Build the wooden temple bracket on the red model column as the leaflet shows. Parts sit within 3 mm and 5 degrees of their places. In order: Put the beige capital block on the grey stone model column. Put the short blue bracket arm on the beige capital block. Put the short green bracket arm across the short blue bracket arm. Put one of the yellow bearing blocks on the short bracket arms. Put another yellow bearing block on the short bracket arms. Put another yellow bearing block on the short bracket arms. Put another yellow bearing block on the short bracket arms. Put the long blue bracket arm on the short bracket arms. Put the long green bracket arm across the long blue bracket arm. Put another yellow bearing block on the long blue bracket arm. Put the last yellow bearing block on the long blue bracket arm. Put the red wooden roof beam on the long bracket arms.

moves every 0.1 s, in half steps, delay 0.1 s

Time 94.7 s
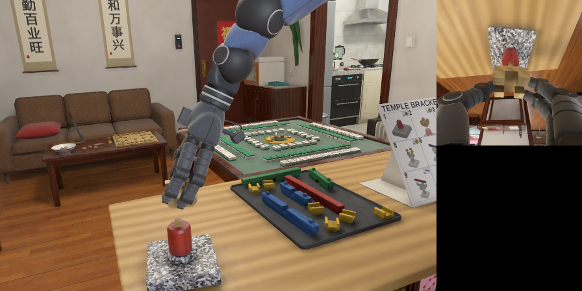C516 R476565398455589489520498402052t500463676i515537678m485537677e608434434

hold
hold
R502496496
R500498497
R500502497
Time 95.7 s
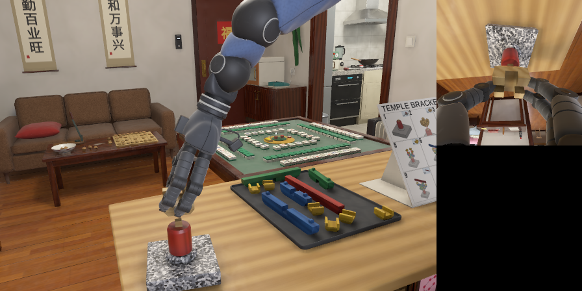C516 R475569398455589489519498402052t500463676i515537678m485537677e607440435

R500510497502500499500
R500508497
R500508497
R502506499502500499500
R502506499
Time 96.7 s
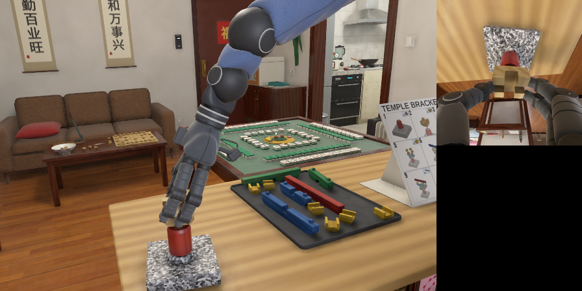C516 R475574397456589490520499402052t500463676i515537678m485537677e605445436

R502508499e499518506
R503508498e498508501
R503506498
R503504498
hold
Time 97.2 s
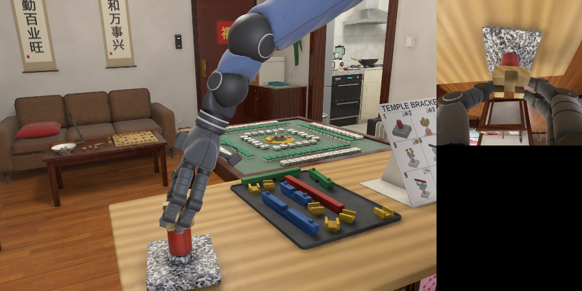C516 R475576397456589490520499402052t500462676i515537678m485537677e605449437

hold
R502496499
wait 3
R502498499t500515496i500487497m500488498
Rt500506499i500495499m500495499
Rt500499500i500501500m500501500
Rt500498500i500502500m500502500
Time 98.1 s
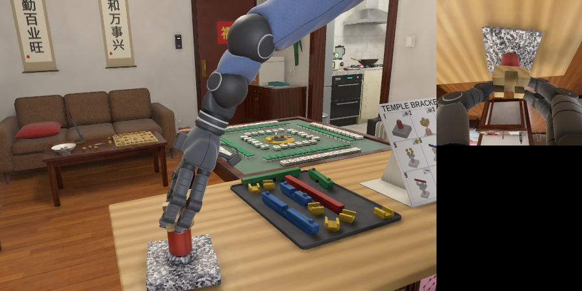C516 R475576398456589490520499402053t500462676i515538678m485537678e605449437

Rt500497500i500503500m500503500
hold
Rm500502500
Rt500499500m500501500
R503496498t500497500i500502500m500502500
R503484498m500502500
R503468500i500502500
R503452500
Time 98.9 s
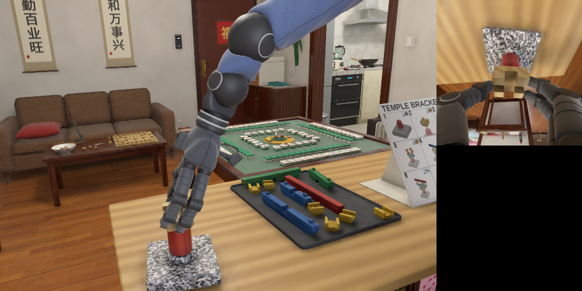C516 R475574398456589490520499402063t500457676i515542678m485542677e606447437

R504444499t500503500i500497500m500497500
R512450506t500512500i500488500m500489500e521470505
R526464515499502498500e528474511
R543480528500510500500t500511500i500488500m500489500e541484525
R557492537501520502500i500494500e549492533
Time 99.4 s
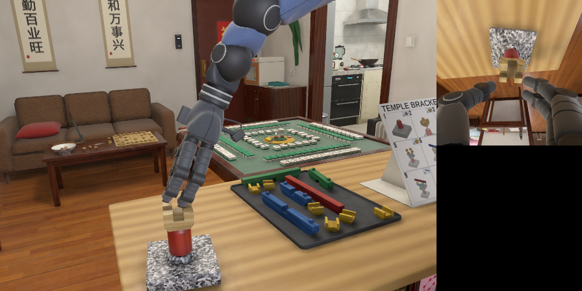C516 R478563399456589490519499402047t500465676i515534678m485535678e610440438

R569502543502530503500t500504500m500497500e556492536
R573506545505534506500t500501500i500498500e555494534
R572510547506536508500t500504500i500496500m500496500e550498530
R569516543505536506500e546504528
R569518543502536506500e541506525
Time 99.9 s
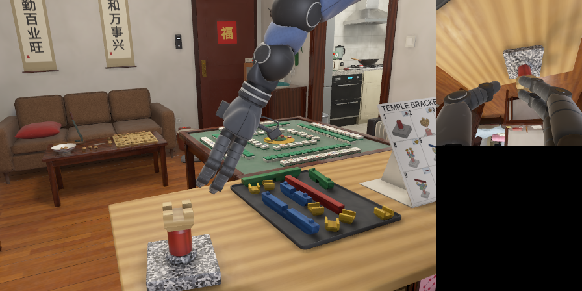C516 R498564413451587508488502401033t500472676i515527678m485528678e627437448

R569516546502536506500t500504499i500497499m500498500
R569514546501538504500t500510497i500492498m500493498
R570516548498538504500t500501500i500499500m500499500e538508522
R570516548496538501500t500497501i500502501m500500501e536506518
R570516548494536499500t500494502e536508518
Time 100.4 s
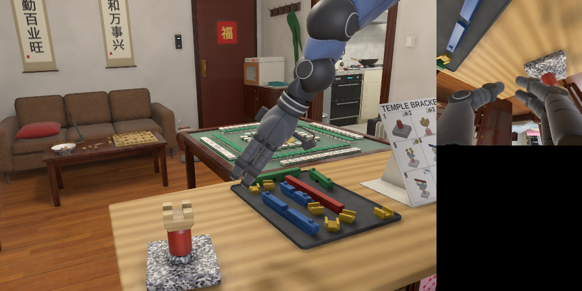C516 R517569427452584524455500411021t500479675i515521677m485522677e638439454

R570516548493536498500e536508518
R567516547492536496500e532506516
R566516549491536494500e529506513
R566516546490536493500e526506511
R567518547490536490500e526508511
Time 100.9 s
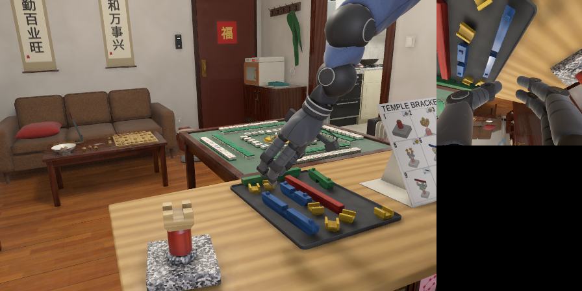C516 R537574441463587532427495431028t500474676i515524678m485524678e648440459

R567520547492536489500e524510512
R563526545493534490500e521514512
R558528542495530494500e521516512
R548532534496522495500
R537534527498514497500
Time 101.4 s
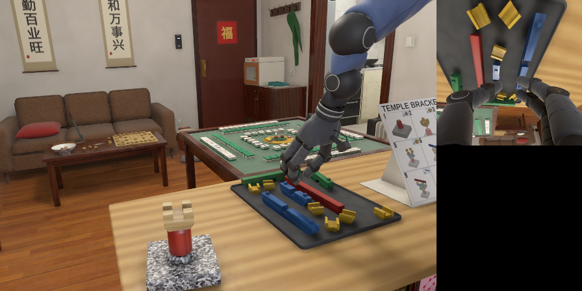C516 R555581454479592534410496457028t500474676i515525678m485524678e655444462

R525532517500508497500
R512530506
R503516500
R499504498
hold
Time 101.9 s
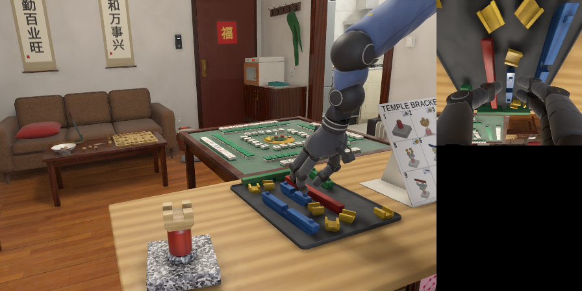C516 R559589458482592535408497462028t500474676i515525678m485524678e656448464

hold
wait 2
R498498497
R495498496
hold
hold
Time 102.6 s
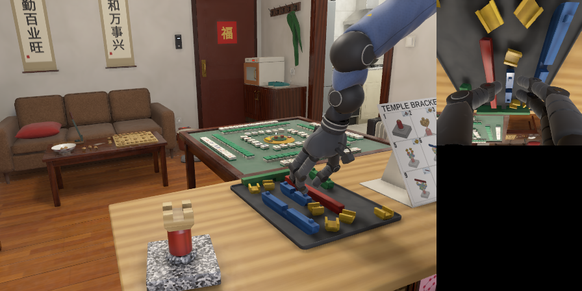C516 R559589458482592535408497461028t500474676i515525678m485524678e656448464

hold
R497506500
R494516502e498514504
R494524505500498500500e496522505
R495526504e496524505
R497528502e496526505
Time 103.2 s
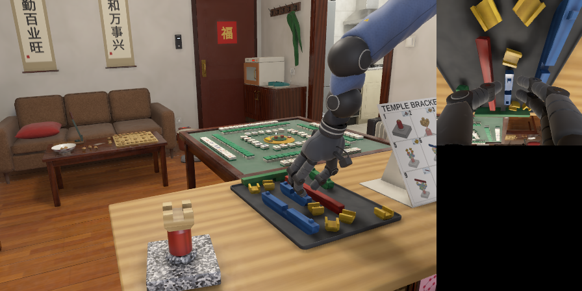C516 R558593459482592535408497461028t500474676i515525678m485524678e654452464

R497528500501500502500e496526505
R497526500
R499520498
hold
hold
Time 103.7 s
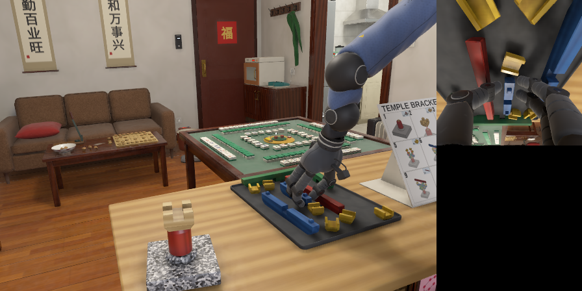C516 R558600459482592535408496461028t500474676i515525678m485524678e653457465

Rt500504500i500496500m500496500
Rt500511500i500489500m500489500
Rt500504499i500496499m500496499
Rt500502500i500498500m500497500
R499500498t500505498i500496498m500496498
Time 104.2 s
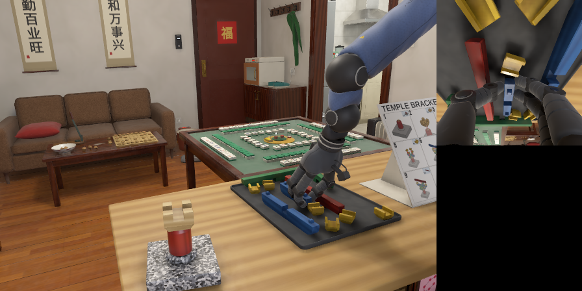C516 R558600459481592535408496461017t500480677i515519678m485519679e653457465

Rt500513496i500491497m500490497
Rt500519492i500485494m500485494
Rm500485494
R498496497t500518492m500485494
R498488497i500485495
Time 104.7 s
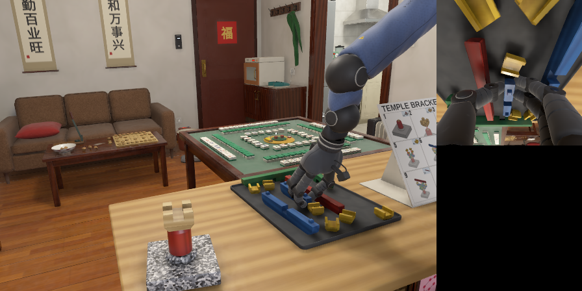C516 R558600459481592535408496461014t500481676i515518677m485518678e653457465

R500478497
R500468497
R499462498
R499466498e505480496
R499476498e502482496
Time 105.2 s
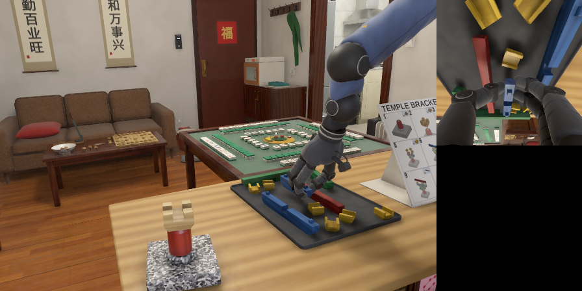C516 R558593459481592535408496461014t500481676i515518678m485518678e655453465

hold
R498496497
hold
hold
R496482495
R494466492500498500500
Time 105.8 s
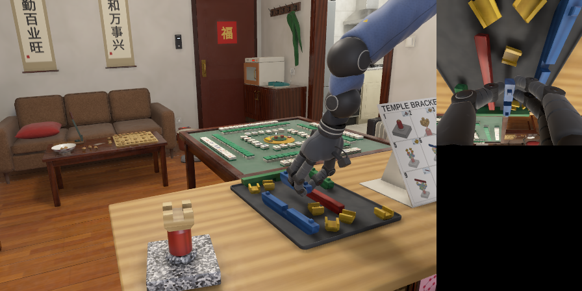C516 R557592459481592535408496461014t500481676i515518678m485518678e655450464

R487458485500494500500
R476458478501488502500
R469460471503482500500
R463464467504478502500e494478492
R456466460504474505500e494480492
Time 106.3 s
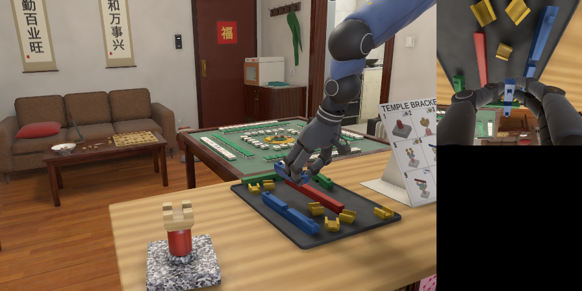C516 R553582455478592534412496453014t500481676i515518678m485518678e655444462

R451468454506470505500e492484493
R449472451508468507500e488492494
R445474449509466506500
R444476447509464506500
R444478447509466506500
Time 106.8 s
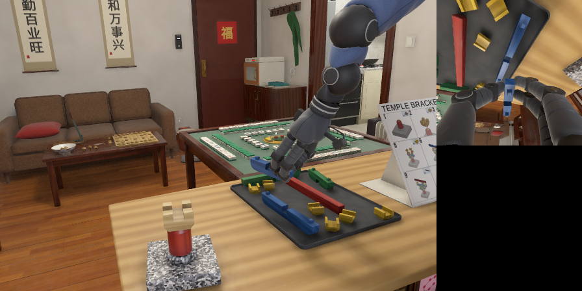C516 R539574443465588531429496430014t500481676i515518678m485518678e650439459

R445478449511466504500e477496489
R444478447510464503500e476492488
R442478448504464499500e477494489
R443478450502464496500e478498491
R446478453499464496500e478502491
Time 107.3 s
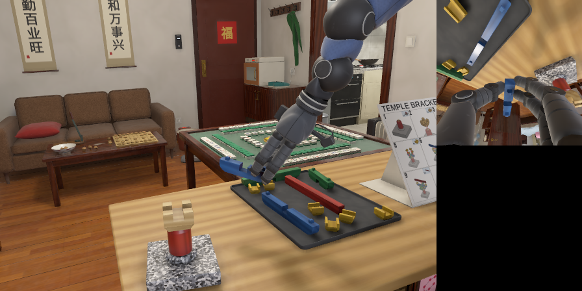C516 R524569429454586524456501410014t500481676i515518678m485518678e642437455

R446480453498464494500e478500491
R447480455494464492500e474500489
R447480455494464492500e474502489
R446478453492466493500e465502483
R446480453492466493500
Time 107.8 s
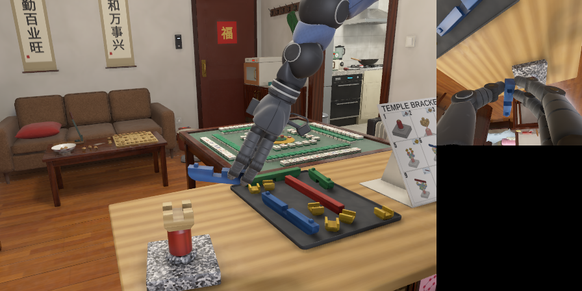C516 R509564416455589506489501401014t500481676i515518678m485518678e634435451

R443482453492466493500
R443488453495470494500
R448494454498478497500
R459500461498488501500e460510480
R474508475498494501500
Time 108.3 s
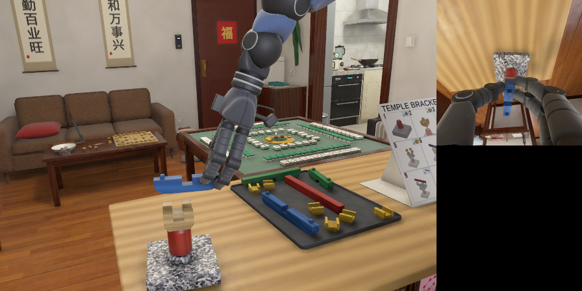C516 R494560404462592489517495402014t500481676i515518678m485518678e621436444

R484514485
R494510492
hold
hold
hold
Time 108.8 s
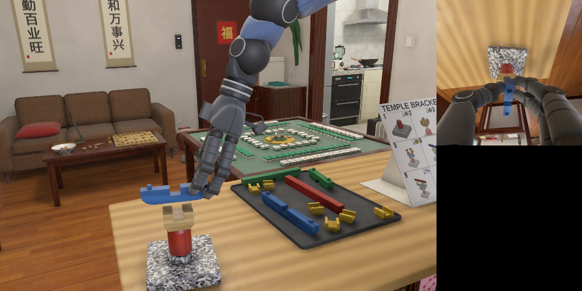C516 R490563400462592487520494402014t500481676i515518678m485518678e617438442

hold
R502498499
hold
R503498498
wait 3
R500500500
R500504500
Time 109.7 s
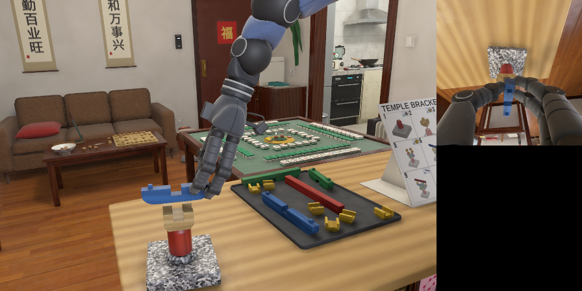C516 R490563400462591487520494402014t500481676i515518678m485518678e617438442

R502508499502500499500
R502508499
R502508499
R502506499500502500500
R500504497
